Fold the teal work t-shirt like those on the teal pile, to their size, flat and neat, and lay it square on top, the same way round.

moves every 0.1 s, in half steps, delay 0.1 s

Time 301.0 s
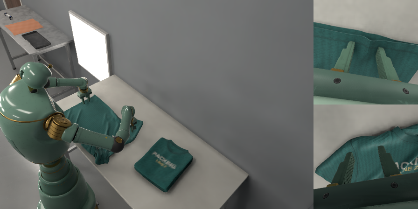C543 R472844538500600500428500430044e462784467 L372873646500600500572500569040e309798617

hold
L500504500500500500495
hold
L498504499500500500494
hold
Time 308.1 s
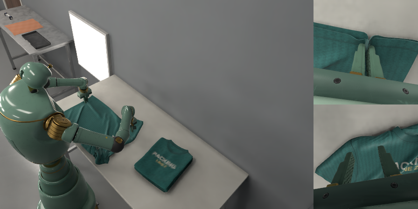C543 R472844538500600500428500430044e462784467 L372873646500600500572500570005e309798617

R489508506 L500502500
R487512506 L497498501
R484514507 L494494504
R486514508 L491492507
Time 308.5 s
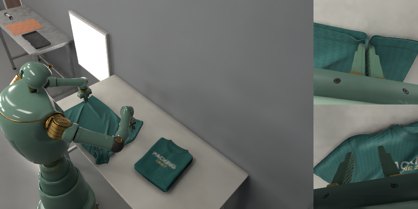C543 R470846539500600500428500431044e461785468 L372873646500600500572500569005e309798617

R486512508 L489490513
R484512507 L482488519500500500495
R484512507 L479490522
R484514507 L476494523
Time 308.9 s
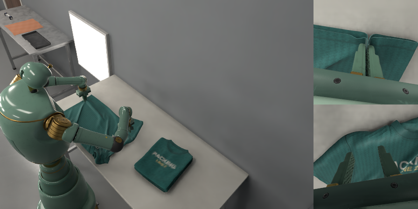C543 R467849541500600500428500430044e460786469 L369871649500600500572500569004e307797618

R487514506 L479498522
R486514508 L478498524
R486512508 L478498524
R484512507 L476498523
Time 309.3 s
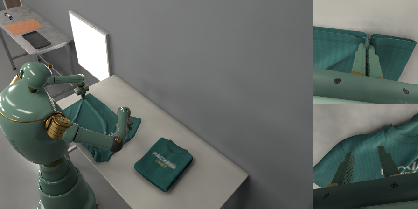C543 R464852543500600500428500431044e459788471 L365870654500600500572500569004e305796618

R484512507 L477498521
R484512507 L477500521
R486512508 L479500522
R487512506 L479500522
